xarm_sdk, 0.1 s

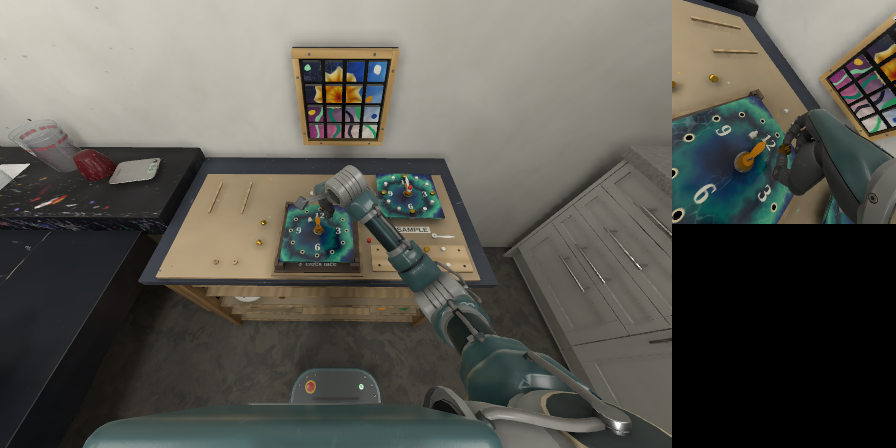R 573 33 910, 1 0 -100, 91 42 1, 5, tips 18 32 106, 18 61 108, 6 45 65, -10 42 58, -22 41 52. Base. Head 0 54. Camera 127 -2 1454, 59 0 -81, 0 -100 0
arm.set_servo_cartesian([572.6, 32.6, 909.8, 179.4, 0.5, 114.8])
arm.set_gripper_position(47)
arm.move_thumb(18.0, 32.2, 106.2)
arm.move_index(18.3, 60.5, 108.0)
arm.move_middle(6.5, 44.6, 64.8)
arm.move_ring(-10.1, 42.0, 58.0)
arm.move_little(-21.9, 40.8, 52.4)
base.move(0.0, 0.0, 0.0)
head.move(-0.1, 53.9)

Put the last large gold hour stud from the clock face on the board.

arm.set_servo_cartesian([572.6, 32.6, 925.4, 179.5, 0.6, 114.8])
arm.set_gripper_position(16)
arm.move_thumb(17.9, 33.6, 105.0)
arm.move_index(19.0, 56.2, 105.9)
arm.move_middle(6.5, 44.6, 64.9)
arm.move_ring(-10.2, 42.0, 58.0)
arm.move_little(-21.6, 40.8, 52.5)
